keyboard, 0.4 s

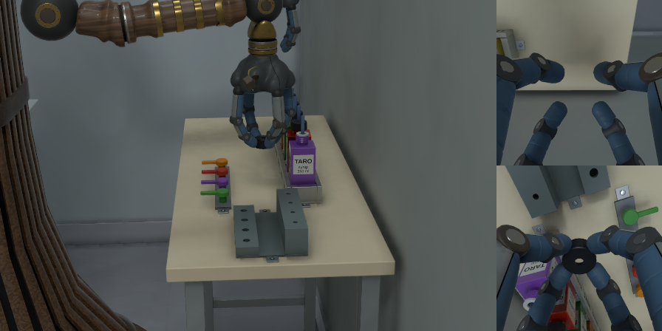R 25 493 1549, 0 100 0, -49 0 87, 30, tips 0 -25 178, 25 0 178, 0 25 178, -25 0 178. L 72 409 2151, -1 100 0, -73 0 68, 50, tips 0 35 178, 35 0 178, 0 -35 178, -35 1 178. Base. Camera 656, 0 34 94, 100 1 0

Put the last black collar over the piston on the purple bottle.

R> d58 r52 w45 q31 x15
